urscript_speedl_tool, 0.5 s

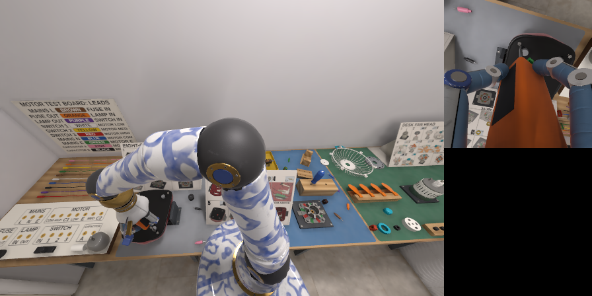R -272 557 188, 0 100 0, -98 0 22, 38, tips 0 -21 145, 25 14 145, -28 16 145. Base. Head -15 45. Camera 1613, 0 71 71, 100 0 0

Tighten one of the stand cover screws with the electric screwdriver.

speedl(in_tool([-0.003, -0.005, 0.043, 0.00, 0.00, 0.00]), a=5)
rq_move(214)
set_thumb([0.000, -0.002, 0.000])
set_index([0.000, 0.000, 0.000])
set_middle([0.000, 0.000, 0.000])
set_base([0.000, 0.000, 0.000])
set_head([0.00, 0.00])
